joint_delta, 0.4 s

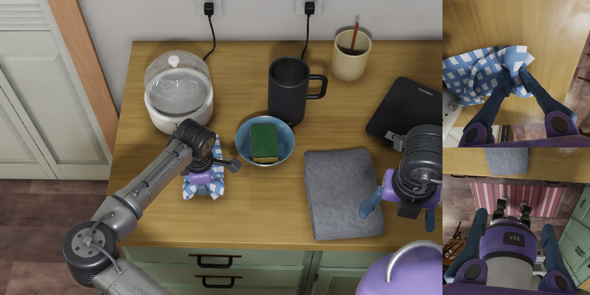R joints 117 5 -82 88 -63 100 -92, 374 46 302, 0 0 -100, 0 -100 0, 100. L joints 88 69 -96 92 89 -83 -46, 487 459 38, 0 0 -100, -93 -36 0, 7. Torso joints 270. Camera -104 201 1228, 50 17 -85, 24 -97 -5

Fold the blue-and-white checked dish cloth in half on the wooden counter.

R500501500501500500500500 L520508479550503504638499
